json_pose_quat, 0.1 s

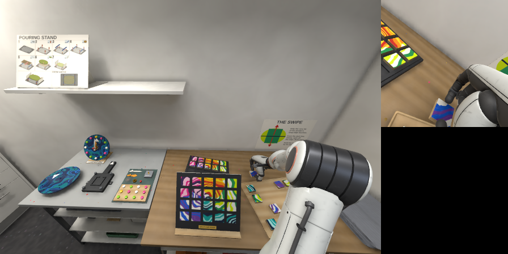R 628 -257 85, 0 -1 -100, 100 -2 0, 22, tips 24 37 155, 24 97 157, 9 62 91, -14 58 81, -31 58 73. Base. Camera 32 157 792, 87 2 -50, 3 -100 0
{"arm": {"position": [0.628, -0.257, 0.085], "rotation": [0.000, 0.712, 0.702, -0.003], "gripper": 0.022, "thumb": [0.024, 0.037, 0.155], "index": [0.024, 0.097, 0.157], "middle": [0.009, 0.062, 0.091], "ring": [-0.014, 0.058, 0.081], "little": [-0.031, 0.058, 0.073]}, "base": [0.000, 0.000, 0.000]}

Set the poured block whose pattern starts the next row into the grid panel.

{"arm": {"position": [0.651, -0.230, 0.105], "rotation": [0.000, 0.742, 0.670, -0.004], "gripper": 0.007, "thumb": [0.025, 0.046, 0.152], "index": [0.025, 0.088, 0.153], "middle": [0.009, 0.064, 0.090], "ring": [-0.014, 0.060, 0.080], "little": [-0.030, 0.059, 0.072]}}
